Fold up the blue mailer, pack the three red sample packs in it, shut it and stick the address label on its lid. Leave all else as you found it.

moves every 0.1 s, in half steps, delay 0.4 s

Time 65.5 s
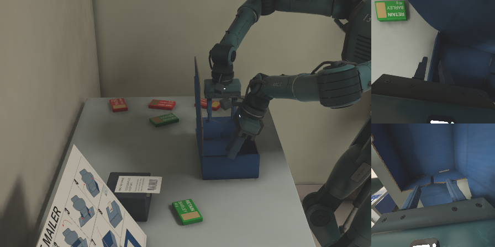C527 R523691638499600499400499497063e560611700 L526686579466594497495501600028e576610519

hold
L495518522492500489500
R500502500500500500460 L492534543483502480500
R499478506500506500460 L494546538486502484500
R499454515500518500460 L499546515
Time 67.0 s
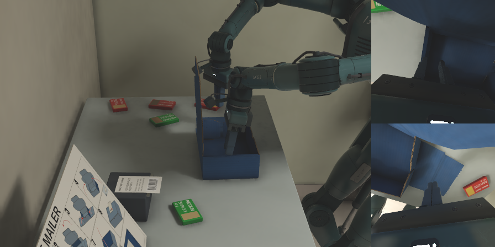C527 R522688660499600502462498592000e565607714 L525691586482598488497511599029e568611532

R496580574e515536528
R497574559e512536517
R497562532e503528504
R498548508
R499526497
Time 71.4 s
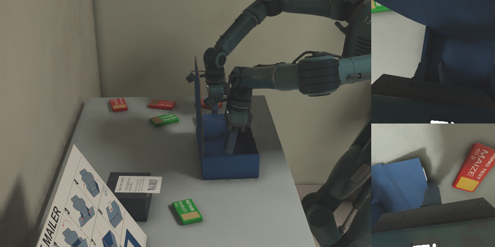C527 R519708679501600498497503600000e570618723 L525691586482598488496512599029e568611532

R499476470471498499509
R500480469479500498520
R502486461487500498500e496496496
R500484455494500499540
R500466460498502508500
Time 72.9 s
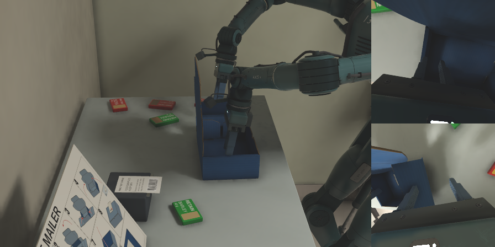C527 R520683652476592469496532595080e573609727 L525691586482598488496512599029e568611532

R491540460513506518500
R492528476510504512500
hold
hold
hold
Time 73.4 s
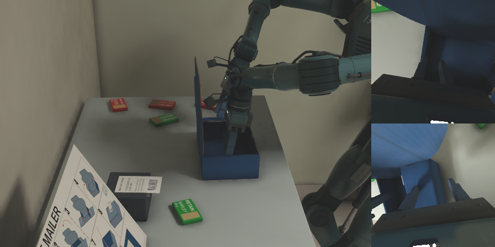C527 R520688635457586473496528596069e565613714 L525691586482598488496512599029e568611532

hold
hold
R495522497512502508489
R492540494520502517477
R491546495523502521500e481522450
R491538504522502518475e484518456 Le500508496
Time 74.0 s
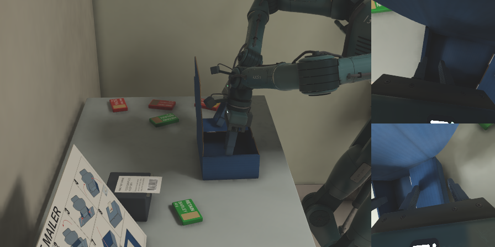C527 R519691633454585476496526597070e564614713 L525691586482598488496512599029e568611532

R493530510521502511500
R495524509516500504490
R496518507512498499490
R497514510508500497466
R497508510
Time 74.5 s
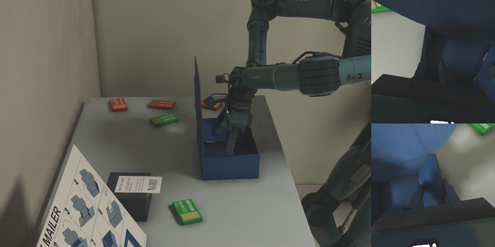C527 R518699634442581491496508600039e561618703 L525691586482598488496512599029e568610532

R498508513
R497506514507500499500
R497504514512502499500
R498504513516502499500
R496506512519502498500
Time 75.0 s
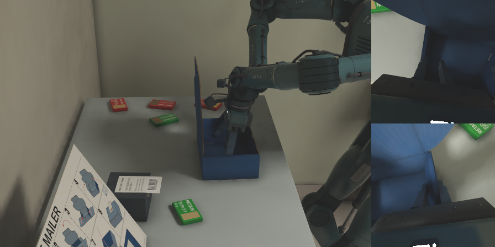C527 R518701635441581495495502600024e561619702 L525691586482598488496512599029e568610532

R497506510
hold
hold
hold
hold
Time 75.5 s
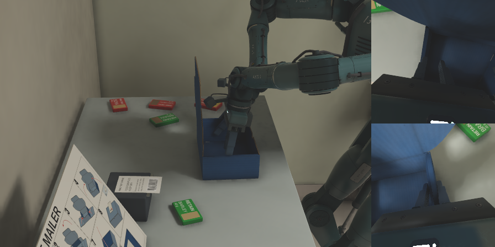C527 R518701636440580498494498600021e560618701 L525691586482598488497512599029e568610532

hold
hold
hold
hold
hold
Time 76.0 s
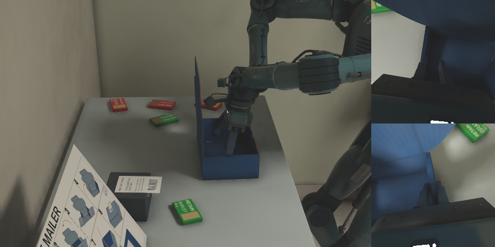C527 R518701637440580498494498600018e560618701 L525691586482598488497512599029e568610532

hold
hold
hold
hold
hold
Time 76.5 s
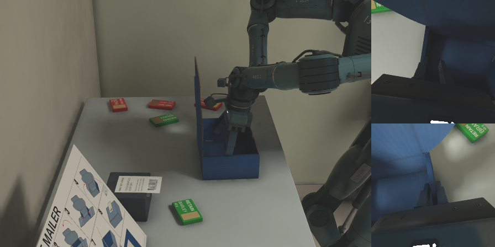C527 R518701637440580499494498600015e560618701 L525691586482598488496512599029e568610532

R498504499
R498500499
hold
hold
hold
R498510499505502498505
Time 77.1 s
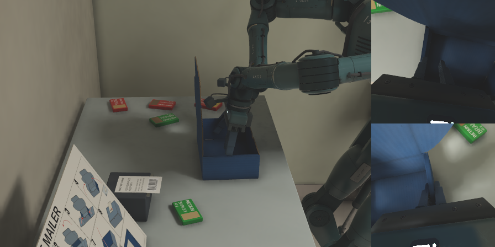C527 R518700637440580500495497600010e560618701 L525691586482598488496512599030e568610532

R497518496
R497522496
R497526496505500498505
R497532496505500498505e496510482
R499536497505500498505
R500536496504500497505
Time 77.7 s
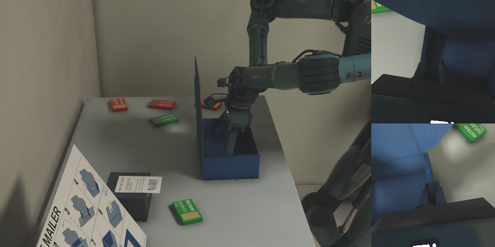C527 R518701638440580501496496600012e560619701 L525691586482598488496512599029e568610532

R502538496
R500542496
R500544496
hold
R497542496
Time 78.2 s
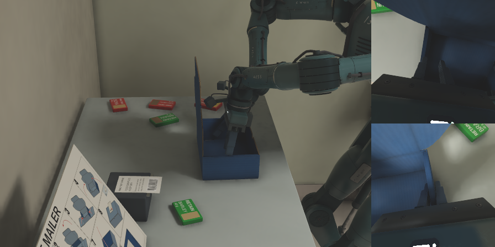C527 R518703638441581501495495600013e560620700 L525691586482598488496512599029e568611532

R497542496
hold
R497540496504500504490
hold
hold
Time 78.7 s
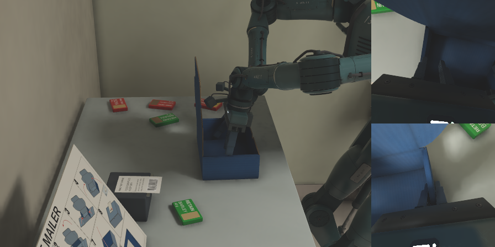C527 R518704638443582501495496600013e560620700 L525691586481597488497512599029e568611532

R497538496
hold
hold
R497538496504500504510
R496538496504500504505
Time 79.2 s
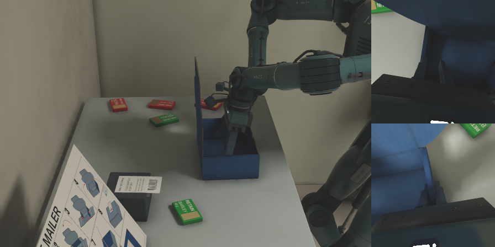C527 R518704638443582501495496600012e560620700 L525691586481597488497512599029e568611532

hold
R496536496
R495536497505502507507
R496536500512502508500
R496536504518502509500
R495536506522502509500
R495536506522502509500e492516453
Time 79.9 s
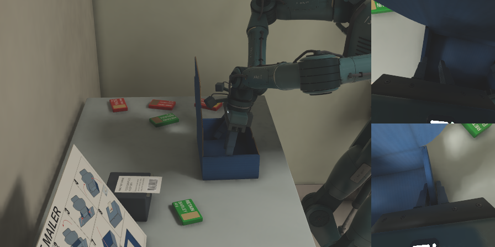C527 R518704637444583501494495600017e560620700 L525691586481597488497512599029e568611532

R496536503516502508500e494518459
R496534500507504508503e497522474
R496522498495506506500
R496502494487506504500
R501474494482506495500
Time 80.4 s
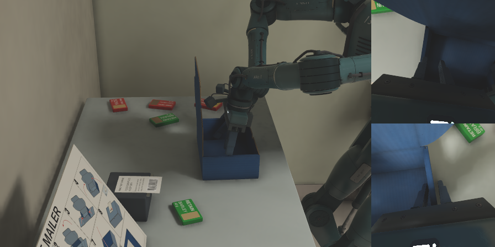C527 R518704639443581510493483598025e559618694 L525691586481597488497512599029e568610532

R504444493483506485500
R507424495484504474500e510446534 Le503508495
R511424496488502467500
R508434497494502463500
R506446496498502465500
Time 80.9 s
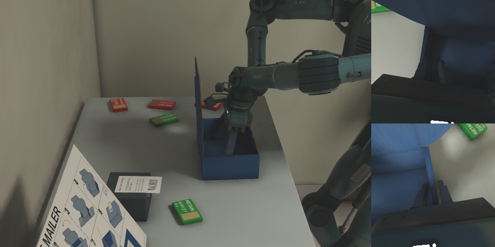C527 R519701638447585504495492600028e560615700 L525691586482598488497512599029e568610532

R504470496500500478500
R502492496500500491500
hold
hold
R500502500500500500500
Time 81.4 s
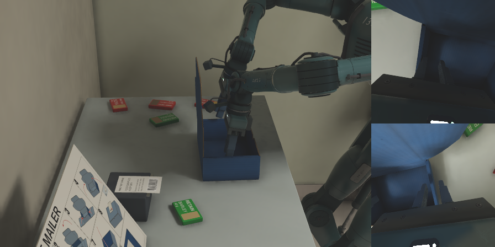C527 R521683637473596498496501600028e562606704 L525693586483598489497510599028e568611532

hold
R497504528499506497540 L500480500
R492506577497518492540e518498549 L503440504
R490510616497526487540 L504430504
R489510627498528486540 L503460504
R490516622498528486533
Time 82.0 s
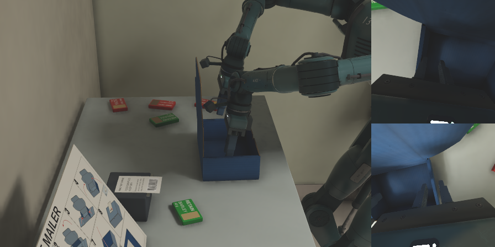C527 R521683638476597498497501600028e562606705 L525692586483598490497510599028e568611532

R488516622497528485500e538508562
R490516622497528485500
R490516622498528486500
R490518622500528487500
R490518622497528487500
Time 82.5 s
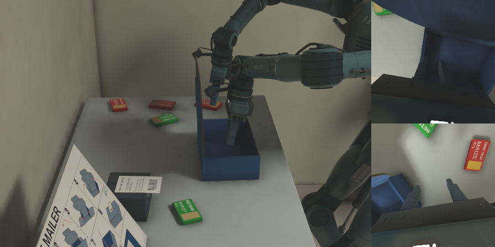C527 R517687673489599500524503597078e571608724 L526683586483598490497510599028e569606530

R491512594498522490500e519510521
R496506547e503498504
Re500498500
R499500497500500500500
hold
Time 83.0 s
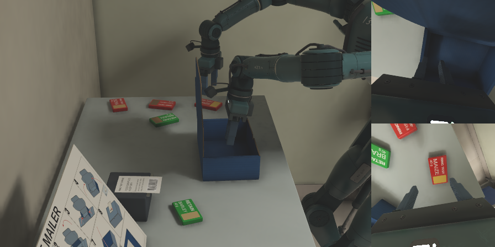C527 R514690700500600499545501589079e578612733 L526683586483598490497510599028e569606530

hold
hold
R501500498
L503498499
R503500499
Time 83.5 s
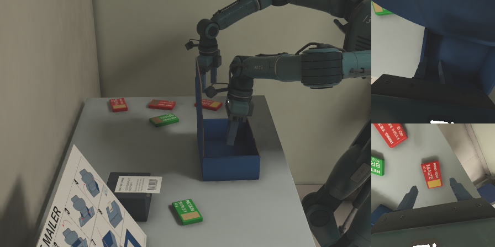C527 R514690702500600499546500589079e578612733 L526683586483598490497510599028e569606531

hold
R500500500
hold
R498504499
R498528499502502501500
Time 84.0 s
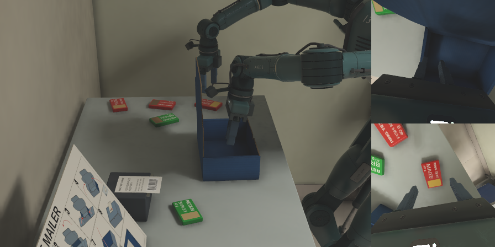C527 R514690701500600499546500589079e578612733 L526683586483598490497510599028e569605530

R496556500502504501500
R496566503
R496558503500502500500e486520484
R498548499e488514485
R500540500e490516488
R500526500e499518497
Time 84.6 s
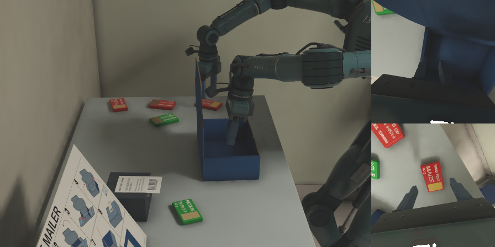C527 R514699701500600500548500588079e577616731 L526683586483598490497510599028e569605530

Re502508501
R500500500
R500498500500500500496
hold
R500500500500500500496
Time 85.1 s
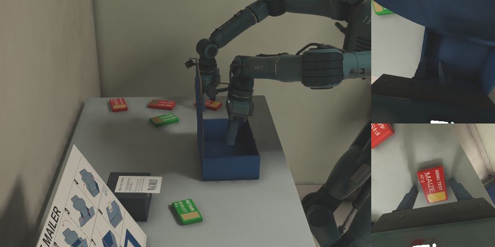C527 R513708701500600500548500588079e575620729 L526683586483598490497510599028e570606530

hold
R502500501500500500496
hold
R500500500500500500496
hold
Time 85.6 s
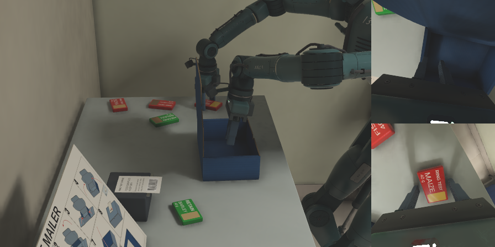C527 R513708701500600500548500588071e575620729 L526683586483598490497510599028e570606530

R500500500500500500496
hold
R500500500500500500496
hold
R500500500500500500496
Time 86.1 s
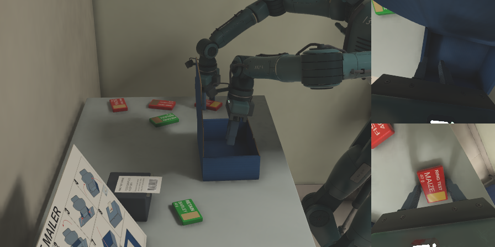C527 R513708701500600500548500588059e575620729 L526683586483598490497510599028e570606530

hold
hold
hold
R500500500500500500496
hold
R499500502
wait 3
R501462498 L529480470504500504500
R501428489 L557460441511500510500
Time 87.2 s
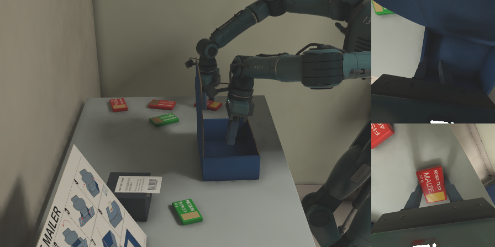C527 R513708702500600500548500588054e575620729 L526683586483598490497510599028e570606530

R506418456502494505500 L574450425513502513500
R513436421504486506500e495464493 L568456431514502512500
R513454399503480508500e482466478 L541472458508502506500
R516464389501478507500e474474467 L514490485
R517470387500478509500e472476461
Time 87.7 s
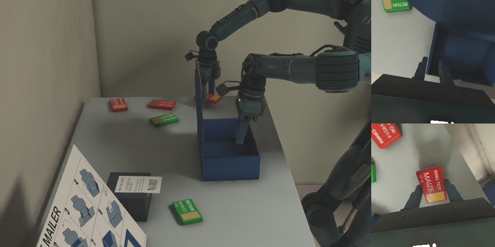C527 R514697698499600500547500589054e576615731 L536676577477597496497504600028e580603515

R517470387502480510500
R517468383502480510500
R517470383502478510500
R516474385502478510500
R517478383502478510500e468484426
